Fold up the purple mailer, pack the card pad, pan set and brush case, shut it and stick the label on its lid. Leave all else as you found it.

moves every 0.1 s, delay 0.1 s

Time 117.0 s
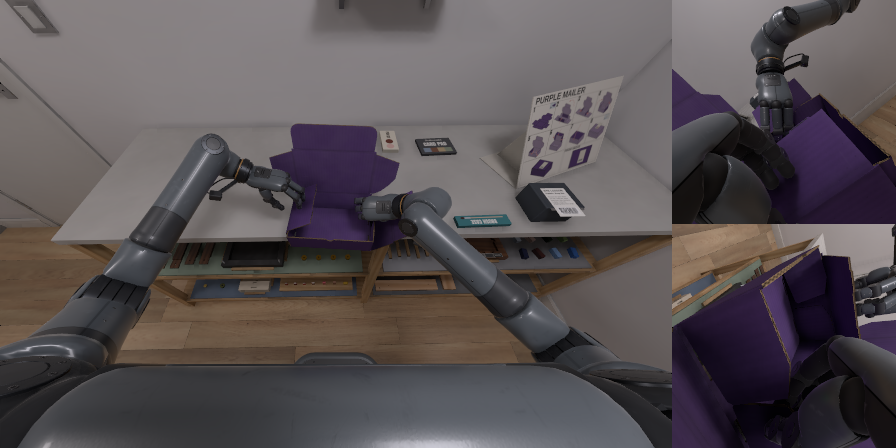C555 R527639355500580560400498502000t520541623i524555620m506554616r485575621e597607254 L467626353534594498406534505043t517483624i526424624m506424624r487462560e404598274 E500555

L500502500
hold
Rt506527486m500491495 L500503500501500501500
R501507499 L501507500507499504500
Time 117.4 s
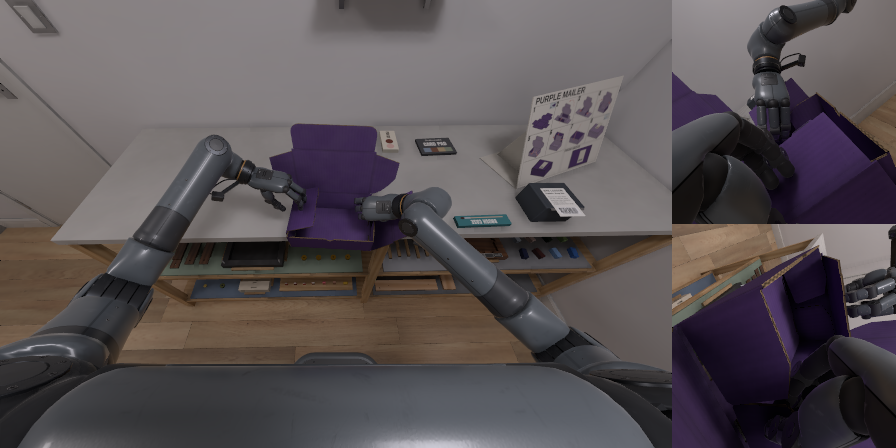C555 R527639355500580560400498502000t520541623i524555620m506554616r485575621e597607254 L468627353534594498406534506043t517483623i526424625m506424624r487462560e405598275 E500555

R501507498 L501512499512499507500
R501507498m500491496 L500514499513499508500
L499515499513499508500i500501500
L499515499514498507500
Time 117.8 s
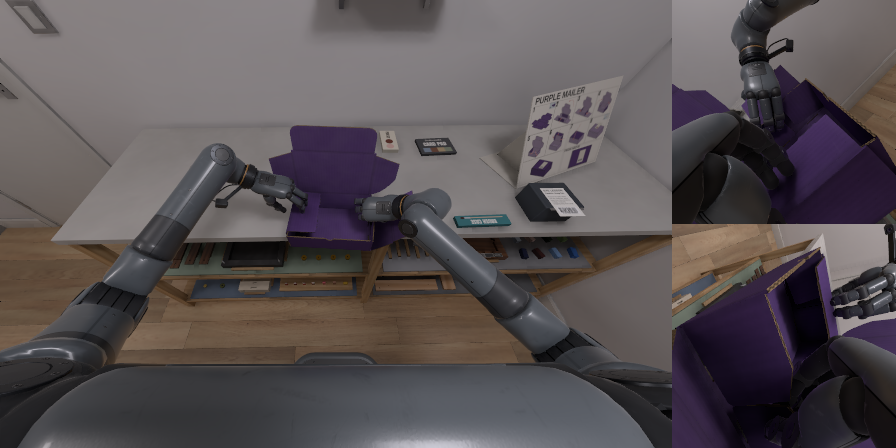C555 R527639355500580560400498502000t520541623i524555620m506554616r485575621e597607254 L468631353526596514404525510044t517483623i526422625m506424624r487462560e402600269 E500555

L499514499515498507500e491504481
L499513498515498506500
L498514498514498506500
L498514498513497506500
